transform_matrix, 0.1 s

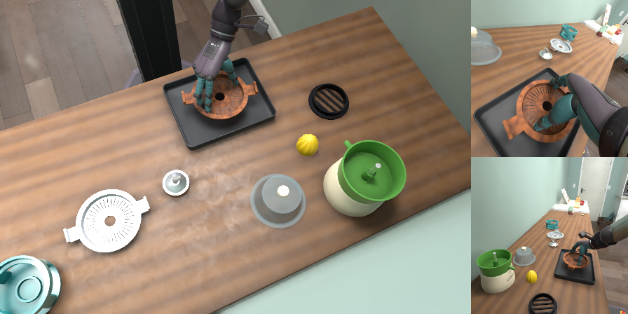R 415 53 64, 30 9 -95, 39 -92 3, 94, tips 16 -6 125, 24 106 124, 6 101 126, -10 40 66, -21 39 60. Camera 864 -156 847, -32 20 -92, 42 91 5
matrix: 0.873 0.387 0.297 0.415 0.378 -0.921 0.090 0.053 0.308 0.034 -0.951 0.064; gripper: 0.094; thumb: 0.016 -0.006 0.125; index: 0.024 0.106 0.124; middle: 0.006 0.101 0.126; ring: -0.010 0.040 0.066; little: -0.021 0.039 0.060

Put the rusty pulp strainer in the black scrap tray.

matrix: 0.873 0.386 0.297 0.415 0.375 -0.922 0.096 0.053 0.311 0.028 -0.950 0.036; gripper: 0.095; thumb: 0.020 -0.040 0.108; middle: 0.005 0.138 0.112
